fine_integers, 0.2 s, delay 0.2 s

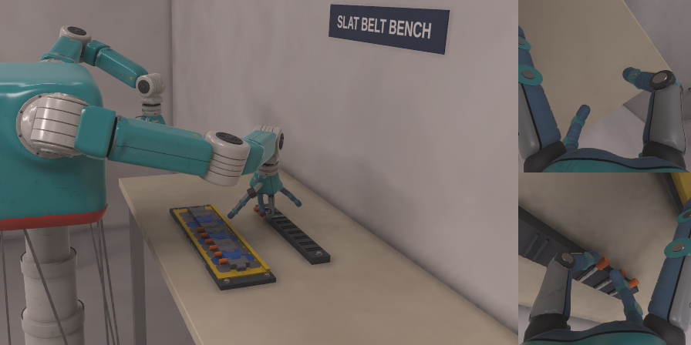R 545 -14 35, 7 17 -98, -1 99 17, 23, tips 0 -18 123, 96 0 109, 0 18 123, -96 0 109. L 325 399 106, 1 0 -100, -100 -1 -1, 62, tips 0 37 123, 97 0 108, 0 -38 123, -96 0 108. Base. Camera 8 -1377 586, 34 90 -29, 94 -35 3
54490,-1359,3522,-120,30569,2655,2289,0,-1796,12302,9621,0,10859,0,1833,12325,-9555,0,10885,32533,39870,10581,-22334,22004,-77,6184,0,3745,12281,9665,0,10811,0,-3779,12314,-9644,0,10811,0,0,0

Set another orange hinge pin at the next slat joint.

54519,-1222,2552,-106,30569,2642,755,0,-995,12300,9646,0,10870,0,1010,12317,-9538,0,10866,32538,39885,10568,-22334,22007,-77,6181,0,3751,12278,9687,0,10851,0,-3815,12310,-9688,0,10768,-5,0,0
